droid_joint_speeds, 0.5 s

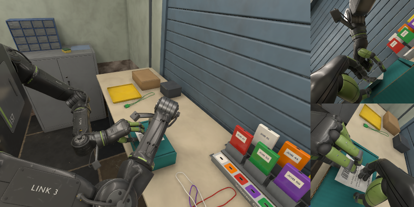R joints 54 20 -50 80 69 -80 -35, 516 -53 87, -3 -11 -99, 20 97 -12, 35, tips 15 21 125, 24 70 124, 6 72 125, -10 40 66, -21 39 59. L joints 41 14 -94 104 -54 -94 84, 458 -26 104, 83 9 -55, -56 12 -82, 29, tips 17 -23 124, 23 -66 125, 6 -67 125, -10 -40 61, -22 -40 55. Torso joints 457. Base. Camera 298 -510 592, 36 76 -55, 91 -42 2

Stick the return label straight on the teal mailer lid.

[0.00, 0.00, 0.00, -0.01, 0.00, 0.00, -0.01, 0.54, 0.000, 0.000, 0.000, 0.000, 0.002, 0.001, 0.000, 0.000, 0.000, 0.000, 0.000, 0.000, 0.000, 0.000, 0.000, -0.06, 0.03, -0.10, 0.18, -0.10, -0.17, -0.08, 0.70, -0.003, -0.005, 0.000, 0.000, 0.000, 0.000, 0.002, 0.000, 0.000, 0.000, 0.003, 0.004, -0.001, 0.002, 0.003, 0.000, 0.000, 0.000, 0.000]
